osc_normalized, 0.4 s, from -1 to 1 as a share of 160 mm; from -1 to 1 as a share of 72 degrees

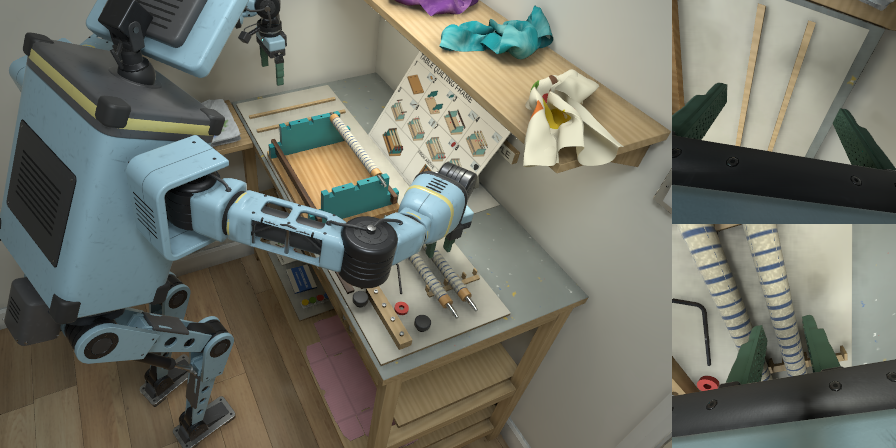R 524 -520 58, 0 0 -100, 94 -34 0, 38. L 624 216 171, 0 0 -100, 29 96 0, 110. Base. Camera -256 -940 992, 50 49 -71, 72 -69 3

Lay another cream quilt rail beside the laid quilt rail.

[0.000, 0.000, -0.033, 0.000, 0.000, 0.000, 0.38, 0.000, 0.000, 0.000, 0.000, 0.000, 0.000, -0.99, 0.000, 0.000, 0.000]
